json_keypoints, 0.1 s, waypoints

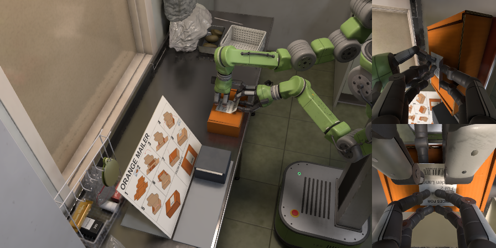R 572 30 881, 4 -1 -100, -2 100 -1, 7, tips 18 -14 142, 18 9 142, -18 8 142, -18 -8 142. L 499 32 905, 89 8 -44, -44 6 -89, 23, tips 19 20 146, 18 -19 147, -18 -19 147, -18 19 146. Base. Camera 350 1111 1998, 23 -62 -75, -96 -29 -5
{"right": {"points": [566.6, 31.1, 1000.8, 572.1, 16.6, 881.0, 571.6, 43.8, 880.8], "thumb": [18.4, -13.9, 142.5], "index": [18.4, 9.3, 142.5], "middle": [-18.4, 8.2, 142.4], "ring": [-18.4, -8.3, 142.3]}, "left": {"points": [391.5, 22.1, 957.9, 489.2, 33.2, 885.9, 508.4, 30.4, 924.4], "thumb": [18.8, 19.9, 146.2], "index": [18.4, -19.2, 146.5], "middle": [-18.4, -19.5, 146.8], "ring": [-18.4, 19.4, 146.3]}, "base": [0.0, 0.0, 0.000]}

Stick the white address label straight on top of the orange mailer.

{"right": {"points": [564.6, 31.9, 991.1, 570.4, 14.0, 871.3, 569.9, 49.8, 871.3], "thumb": [18.4, -17.9, 145.5], "index": [18.4, 15.3, 145.5], "middle": [-18.4, 15.2, 145.4], "ring": [-18.4, -15.3, 145.3]}, "left": {"points": [394.5, 22.6, 956.5, 492.1, 33.6, 884.4, 511.4, 30.8, 922.9], "thumb": [18.8, 20.0, 146.2], "index": [18.4, -19.1, 146.5], "middle": [-18.4, -19.7, 146.8], "ring": [-18.4, 18.8, 146.8]}, "base": [-0.1, 0.5, 0.001]}
